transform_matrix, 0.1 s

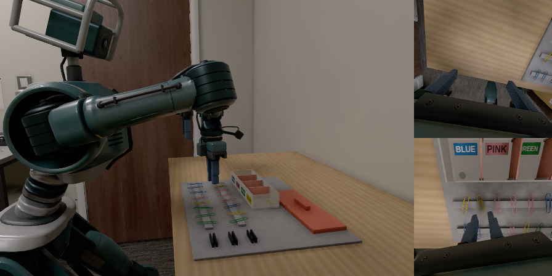R 400 11 42, 1 0 -100, 21 -98 1, 22. L 344 282 146, 0 0 -100, 0 -100 0, 110. Base. Camera 258 -800 305, 15 98 -16, 99 -16 -2
right matrix: 0.977 0.213 0.009 0.400 0.213 -0.977 -0.003 0.011 0.008 0.005 -1.000 0.042; gripper: 0.022
left matrix: 1.000 0.000 -0.001 0.344 0.000 -1.000 0.000 0.282 -0.001 0.000 -1.000 0.146; gripper: 0.110
base: 0.000 0.000 0.000

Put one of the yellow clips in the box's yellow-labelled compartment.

right matrix: 0.977 0.214 0.009 0.400 0.214 -0.977 -0.004 0.011 0.008 0.006 -1.000 0.038
left matrix: 1.000 0.000 0.000 0.344 0.000 -1.000 0.000 0.282 0.000 0.000 -1.000 0.146
